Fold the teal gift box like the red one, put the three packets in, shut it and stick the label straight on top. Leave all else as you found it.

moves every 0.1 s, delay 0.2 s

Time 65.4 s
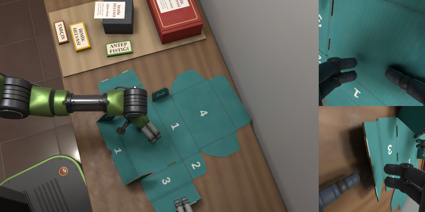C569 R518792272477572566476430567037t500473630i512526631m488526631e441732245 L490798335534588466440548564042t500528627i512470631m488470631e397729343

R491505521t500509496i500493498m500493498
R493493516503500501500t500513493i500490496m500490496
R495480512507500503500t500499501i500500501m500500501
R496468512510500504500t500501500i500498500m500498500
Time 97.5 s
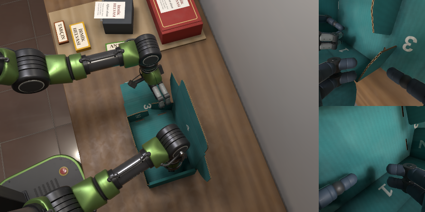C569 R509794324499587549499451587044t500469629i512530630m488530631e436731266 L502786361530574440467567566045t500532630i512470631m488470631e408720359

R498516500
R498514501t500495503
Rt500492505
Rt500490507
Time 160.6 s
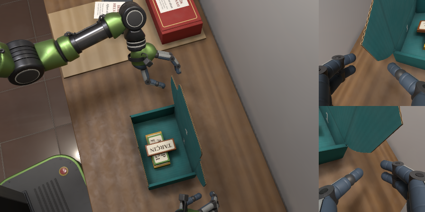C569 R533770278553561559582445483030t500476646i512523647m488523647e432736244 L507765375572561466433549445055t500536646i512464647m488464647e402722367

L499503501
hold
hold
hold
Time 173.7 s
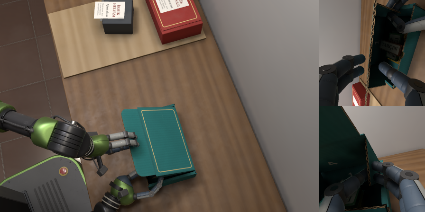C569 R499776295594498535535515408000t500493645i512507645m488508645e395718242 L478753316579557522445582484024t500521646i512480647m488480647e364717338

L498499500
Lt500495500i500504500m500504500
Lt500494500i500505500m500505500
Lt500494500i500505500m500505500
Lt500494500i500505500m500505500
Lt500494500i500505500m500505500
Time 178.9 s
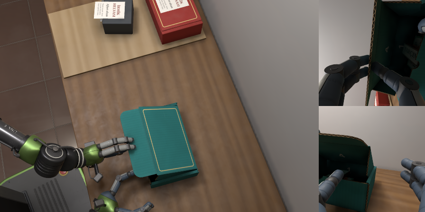C569 R485773285587478544538474411099t500441645i512558647m488558646e385716244 L477761317596499527501600501000t500506644i512491646m488491646e352718342

R497486484472500462500
R501484484472501462500
R506483486471501462500
R510483489470500463500
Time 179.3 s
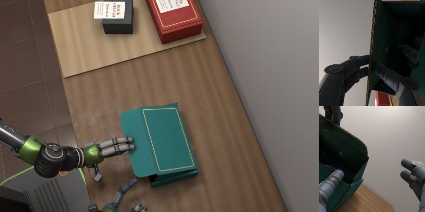C569 R483769280572459556518432429099t500441645i512558647m488558646e387717247 L477761317596499527501600501000t500506644i512491646m488491646e352718342

R515483494468498465500
R521482499466495468500
R528481507464492471500
R535480514463489474500
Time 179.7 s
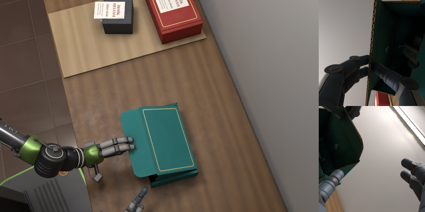C569 R486763277552456573483411459099t500441645i512558647m488558646e390717248 L477761317596499527501600501000t500506644i512491646m488491646e352718342

R542482521463485476500
R547483527464481478500
R549488533466477481500
R548495538468473485500 L499499500
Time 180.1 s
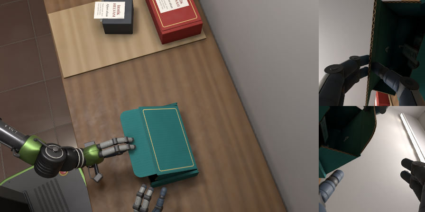C569 R499757282528481594457410495099t500441645i512558647m488558646e396718246 L477761317596499527501600501000t500506644i512491646m488491646e352718342

R543504542469469489500
R538512544469467494500
R531521545470469498500
R525529545472473502500
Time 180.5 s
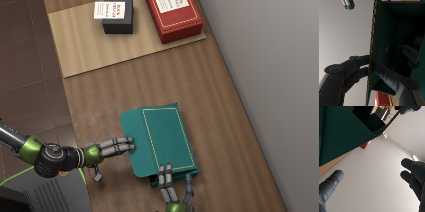C569 R515758296495517598440421510099t500441645i512558647m488558646e419717244 L477761317596499527501600501000t500506644i512491646m488491646e352718342

R517534541475477504500
R509534534478481505500
R500528522484487502500
R491517510492493497500
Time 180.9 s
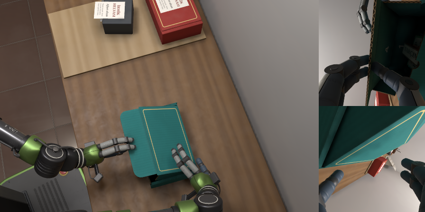C569 R523769311463546581438423515099t500441645i512558647m488558646e448706252 L477761317596499527501600501000t500506644i512491646m488491646e352718342

R486507501498498495500
R485501496500500495500
R489499497 L499502500501500497500t500495499i500508497
L501508501502500492500
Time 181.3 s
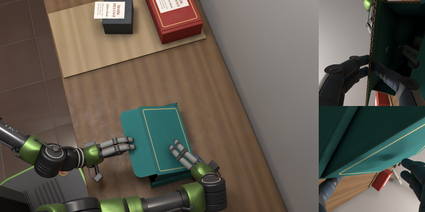C569 R521775314458554573435426517100t500441645i512558646m488558646e455701257 L477761317596499527501600501000t500506644i512491646m488491646e352718342

R496500500 L504514502504500487500
L507518502504500485500
Rt500504501 L509519502504500486500
Rt500505501 L511518502503501489500
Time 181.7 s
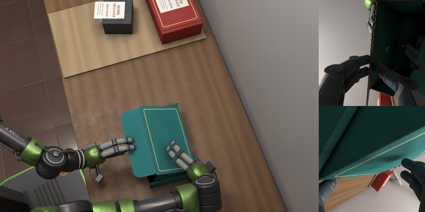C569 R519775314459555573433428517103t500438645i512558647m488558646e450704256 L478763317596488527511599504000t500506645i512491646m488491646e353718342

Rt500506501 L512515502502501493500
Rt500507501 L513512502
Rt500508502 L511508502500500500500
Rt500508502 L510505502499500502500t500493497m500505498
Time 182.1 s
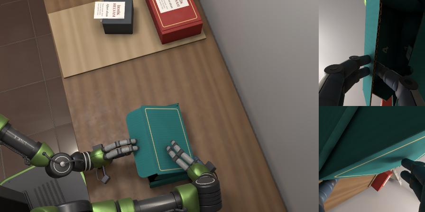C569 R519775314459555573432428517103t500437645i512558646m488558646e450704256 L480768318593476526523597507000t500507646i512490646m488491646e361717337

Rt500508502 L507503502
Rt500509502 Lt500490495i500507498
L504501501
Rt500510501
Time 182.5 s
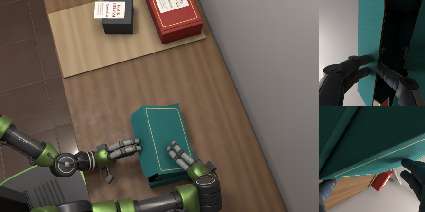C569 R519775313460555573432428517103t500438645i512558646m488558646e450704256 L483771318594476526523597507003t500509647i512489646m488490646e364717336

hold
Rt500511501
Rt500511502 L503503502499500503500t500492495i500507498m500505498
Rt500511502 L502507504499503505500t500499497i500501499m500500499
Rt500512502i500499501 L502508505498503510500t500507499i500495501m500495501
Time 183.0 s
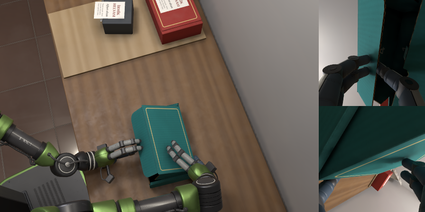C569 R520775313459555573433428517103t500439645i512559646m488558646e451704256 L483771318594476526524597507003t500509647i512489646m488490646e365717335

L502506505497502515500t500509499i500494501m500493501
Ri500499500 L502502503495500521500t500508500m500495501
L502498501493500526500t500505500i500498500m500496500
L501497500492500531500t500502500m500499500
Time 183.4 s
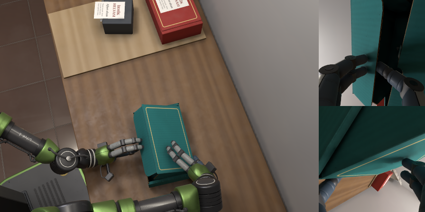C569 R519775313459555573433428517100t500441646i512559647m488558646e450704256 L484773320596484523515599504015t500515645i512483647m488484646e362717337

Ri500498500 L502496499491500534500
L501497498491501535500t500499500m500501500
Rt500507501 L501498497491501533500i500502500
L501499497492501529500
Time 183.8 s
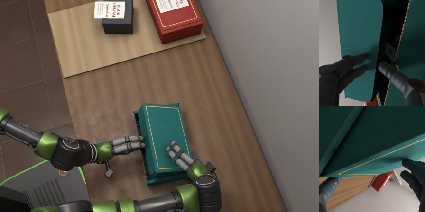C569 R519775313459555573433428517099t500443646i512559646m488558646e450704256 L484773320596513524487599498023t500520645i512480646m488481647e359718339

Ri500498500 L500500498494501522500
Rt500506500 L499501500496500515500i500500501
Rt500505500 L499501500498500509500
hold
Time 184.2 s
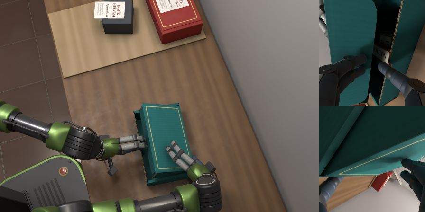C569 R519775313459555573433428517098t500443646i512558646m488558646e450704256 L484774319583552520449585488020t500519645i512483646m488482646e365717338

Rt500503501i500499501
Li500498501
Rt500502501i500500501
R497500501501502499500 L499500502500501500500i500497501
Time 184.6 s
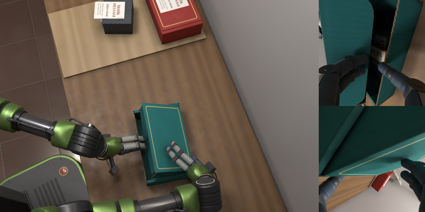C569 R519775313459555573433428517097t500443646i512557647m488558646e450704256 L484775319579559519443581487019t500519645i512484646m488482646e368717337

R496501501501506496500t500502500 L497501506500503500500
R495502501502509493500 L495502508500504500500
R494503501502507491500t500501500 L495503507499503501500
R494503500502504490500t500499500i500499500 L496505504499502502500i500496502
R494504500502501490500 L497506501
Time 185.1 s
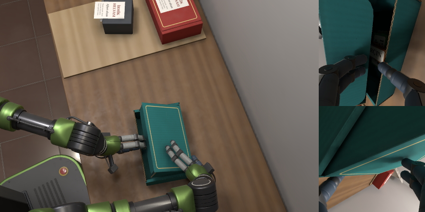C569 R519775313465556575431430520097t500444646i512559647m488558646e446707255 L483775320579559517442581489019t500519645i512483646m488483646e367717338

R494505500502500490500t500498499 L498508500500500502500m500498501
R494505500502500489500t500497499i500498500 L498508500i500495502
R494505500502500489500 L498507500i500494502
R494505500502500490500i500497500 L497506500
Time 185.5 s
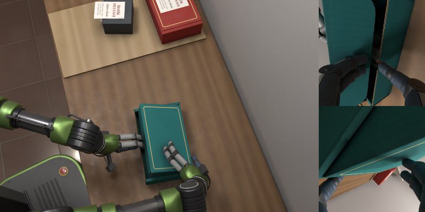C569 R518776313473557578425437520098t500443646i512559647m488558646e438711253 L482777321578561515440579489019t500519645i512484646m488483646e366717338

R494505500502500491500i500496500 L496503500i500493501m500497501
R495505500501500491500 L492499499i500493501
R496505500501500491500i500496501 L486494500i500493501
R497505500502500490500 L479490502
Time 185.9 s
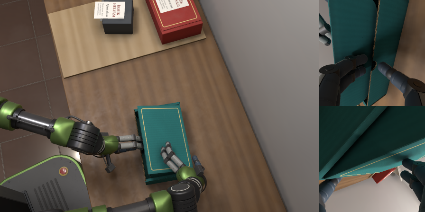C569 R517777313480558579418446519100t500441645i512559646m488558646e433713252 L480780321577562515439579489019t500519645i512484647m488483647e366717338

R497505500502500489500 L473486508i500497501m500499500
R497505500502500488500i500495501 L471480514i500503499m500501499
R496506500502500487500 L473476519i500504499
R497506500502500487500i500494501 L479478518
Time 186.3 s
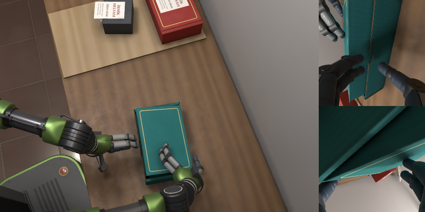C569 R517779313486558580413454518101t500441645i512560646m488558646e428714251 L474777321577561515440579489023t500519645i512478648m488481647e360718340

R497506500502500488500 L486484514
R498505500502500490500i500494501 L493491508500500500500
R499505500502501491500 Li500501500
R499505500502501492500
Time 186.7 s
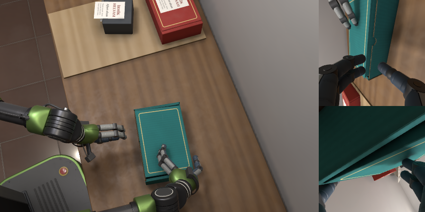C569 R516781313494558582407467516100t500441645i512559646m488558646e424716250 L466770327577561515440579489021t500519645i512481647m488482646e351718343

R499503500501501494500
Ri500494501
Ri500493502
R499502500
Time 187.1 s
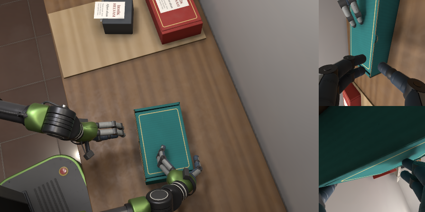C569 R516782313499556583405474516100t500441645i512559646m488558646e421716249 L466769328577562515440579489020t500519645i512482647m488482646e350718343

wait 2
Ri500492501
R499501500t500503500i500493501m500497500 L499499500t500503500i500497500m500497500
R501494502499501505500t500512500i500488500m500488500 L498488503
R504484504497502513500t500513500i500488500m500487500 L497476508
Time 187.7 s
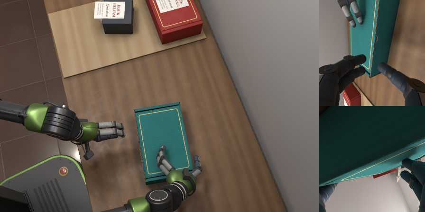C569 R516782313499556583405475516101t500441645i512559647m488558646e421716249 L466769328577561515440579489020t500519645i512482647m488482646e350718343

R506468501497506517500t500512500i500488500m500487500 L491477527500501499500
R504457493497510518500t500512500i500488500m500488500 L484489549499503498500
R495465476498522518500t500512500i500488500m500488500 L477501566499503497500
R485483460498534519500t500512500i500488500m500488500 L473506573500503495500
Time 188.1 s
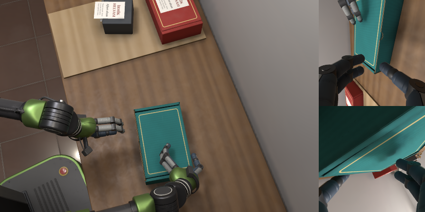C569 R517777314494557582409464519076t500454645i512548647m488545646e423716250 L465764331578561515440579489026t500522645i512479647m488479646e348718343

R478500449498544519500t500512500i500488500m500488500 L473507574501503495500
R477506445498549519500t500511500i500488500m500489500 L473507574501503495500
R477508444498550519500t500505500i500489500m500495500 L475507573500503495500
R479508446498550518500t500504500i500495500m500496500 L475508574500503495500
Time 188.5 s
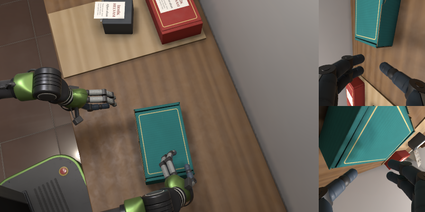C569 R514769303510560580431446549047t500468645i512534647m488531646e413718247 L458765355581558510443581491026t500522645i512479647m488479646e337717340

R482508454497544515500m500499500 L475508574500503495500
R485506464497535512500t500507498i500496499m500495499 L475508575501502495500
R490504477498522508500t500501500i500498500m500499500 L475508575501502494500
Rt500505499i500495499m500496499 L475508575502502494500
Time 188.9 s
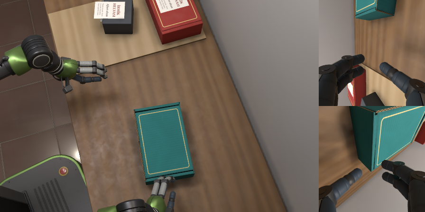C569 R507772283539567563482438577033t500475645i512525647m488524646e398718243 L449767381584553506447585493026t500522645i512479647m488479646e338717334

Rt500498501i500501500m500500501 L474509574502502494500
Ri500501500 L473509574502502495500
L474509574501503494500
Rm500501500 L475509574500504494500
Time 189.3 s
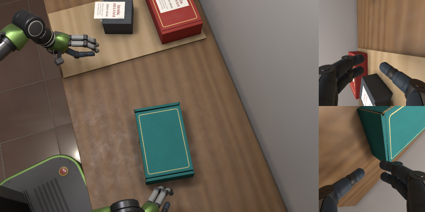C569 R505773277546571554502439579026t500479645i512521646m488522646e396718243 L441770407588547504454588495026t500522645i512479647m488479646e348718337

L478511574501504494500
L481514573502503496500
L486514564
L490512550502500499500
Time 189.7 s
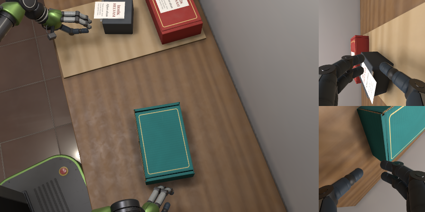C569 R505773278546571554502439579029t500476645i512523646m488523647e396718243 L433774433592539500461592498026t500522645i512479647m488479646e357717355

L494508530
L497503513
hold
hold
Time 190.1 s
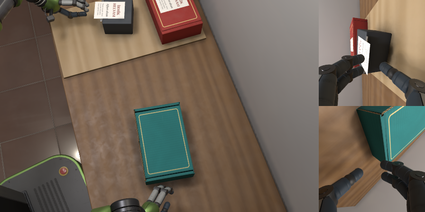C569 R505773278546571554501439579030t500476645i512523646m488523647e396718243 L429778453593537499463593500026t500522645i512479647m488479646e361712375

hold
hold
hold
L501500499
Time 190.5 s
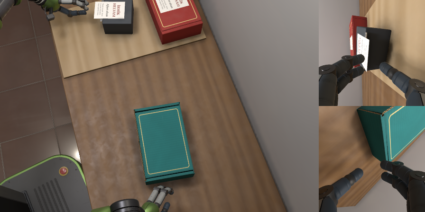C569 R505773278546571554501439579030t500476645i512523646m488523647e396718243 L429778453593537500463593501026t500522645i512479647m488479646e361711376

R500500499
L501499498
hold
hold
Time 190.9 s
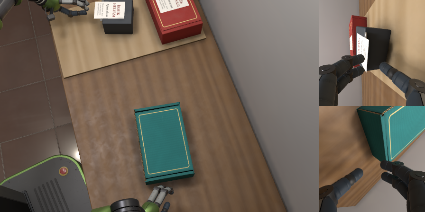C569 R505773278546571554501439579030t500476645i512523646m488523647e396718243 L429779453593537500463593500026t500522645i512479647m488479646e361711376

hold
L506501499500501500500
L514503499
L521504499
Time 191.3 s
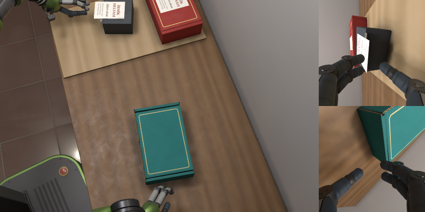C569 R505773278546571554501439579030t500476645i512523646m488523647e396718243 L429779453593537500463593500026t500522645i512479647m488479646e361712375

L524503498
L522501498
L517500498
L509499498
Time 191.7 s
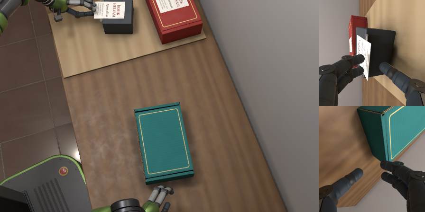C569 R505773278546571554501439579030t500476645i512523646m488523647e396718243 L437780453593537499463593501026t500522645i512479647m488479646e364710378

hold
hold
hold
hold
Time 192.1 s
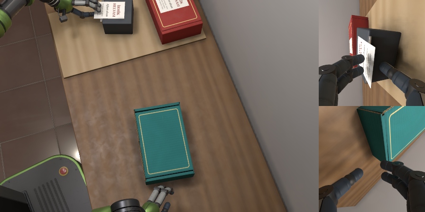C569 R505773278546571554501439579030t500476645i512523646m488523647e396718243 L440780453593537499463593501026t500522645i512479647m488479646e366709379

hold
Lt500495500i500506500m500504500
hold
Lt500495500i500506500m500504500
Lt500495500i500506500m500504500
Lt500495500i500506500m500504500
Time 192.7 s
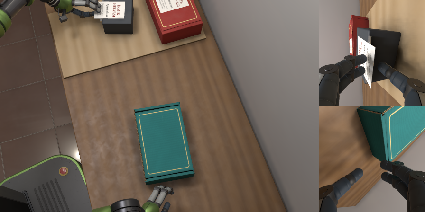C569 R505773278546571554501439579030t500476645i512523646m488523647e396718243 L440780453593537499463593501018t500518645i512484647m488482646e366709379

Lt500495500i500506500m500504500
Lt500495500i500506500m500504500
Lt500495500i500501499m500504500
Lt500495500m500504500
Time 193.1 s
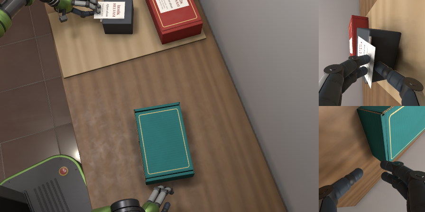C569 R505773278546571554501439579030t500476645i512523646m488523647e396718243 L440780453593537499463593501007t500512645i512489647m488487646e366709379

L500500499t500495500i500500499m500505500
L500498500m500502500
L500494499t500497498i500504499m500502499
L502489499t500493496i500508497m500506497
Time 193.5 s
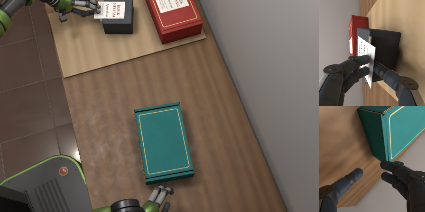C569 R505773278546571554501439579030t500476645i512523646m488523647e396718243 L440780453593537499463593501001t500507646i512489647m488490647e366709379

L504484499t500489493i500511495m500510495
L506478499i500510496m500509496
L507473499t500490495
L508468499
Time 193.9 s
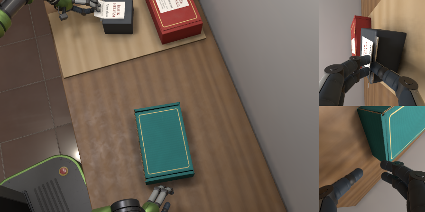C569 R505773278546571554501439579030t500476645i512523646m488523647e396718243 L441777453593537499463593501000t500505644i512491646m488491646e366710378

L510465500500500500500
L516466490499500501500
L528472473497499504500
L538478456495499507500
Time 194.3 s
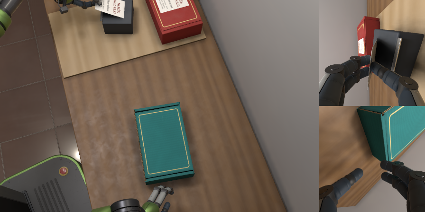C569 R505773278546571554501439579030t500476645i512523646m488523647e396718243 L444766453593538499462593501000t500505644i512492646m488492646e366711376

L545481445495498508500
R506497503504506500500 L546484440495498508500
R517493511511515500500 L545488437497498508500
R525489517516523501500 L540493442498499508500
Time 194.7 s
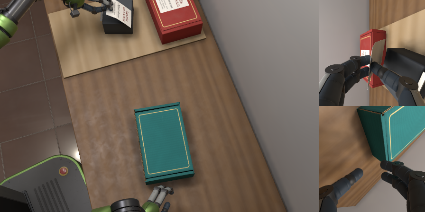C569 R505773278546571554501439579030t500476645i512523646m488523647e396718243 L455759441590544499456590496000t500505644i512492646m488492646e368713369

R528488518518525502500 L532496451499499506500
R526489517518525503500 L524498460499499504500
R525489516517525503500 L520499465499499503500
R523489515517525504500 L518499466500500502500
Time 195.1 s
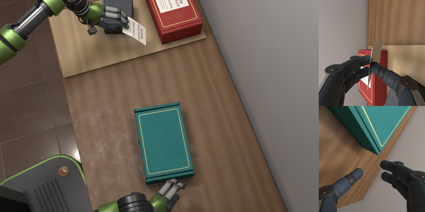C569 R514770283559562552521426564030t500476645i512523646m488523647e400718244 L471756419585553500447584492000t500505644i512492646m488492646e371714361

R521490514516525505500 L517498466501500502500
R520491512516524506500 L516498465501499502500
R518493512516524506500 L516498464501499502500
R517493512515524507500 L515499464501499502500t500492497i500509496m500508497
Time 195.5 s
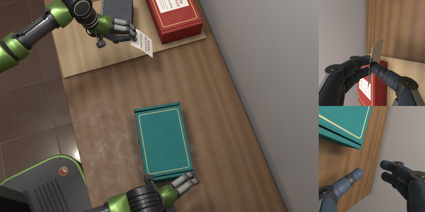C569 R523766288571556544541417538030t500476645i512523646m488523647e407718245 L478756407583556500444583492000t500505644i512492646m488492646e372715357

R515495512515525508500 L514500463501499502500
R513494512515525509500 L512500463501498501500
R511496512515524510500 L512499463501498501500
R509496512514524510500 L511499462502499501500
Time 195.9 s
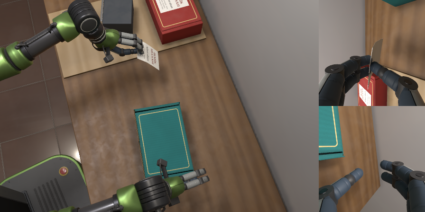C569 R529764292577555532555417508030t500476645i512523646m488523647e413717248 L483756395581558503442581492000t500505644i512492646m488492646e372715354

R507497512513524511500 L510499462502499500500
R505498513513524512500 L508500461502499500500
R504498513513524513500 L507500462502499500500
R501499514512523514500 L507500462502499500500
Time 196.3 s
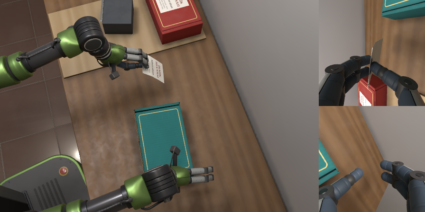C569 R533764297578560518563426477030t500476645i512523646m488523647e419716250 L487756382581559506442581492000t500505644i512492646m488492646e372716350

R498498515511523515500 L506501462502499499500
R495499516511523515500 L505501461
R494499517511523515500 L504501461501499499500
R492498519511523516500 L503501461501499498500
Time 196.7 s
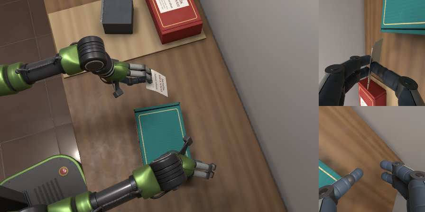C569 R533764301570571506564442449030t500476645i512523646m488523647e425715254 L490756368581558509442581494000t500505644i512492646m488492646e371716347

R489497520510522517500 L502501461501498497500
R487496521509522518500 L502502461501498497500
R485496521509521519500 L502502461501499497500
R484495522508521520500 L502502461501499496500
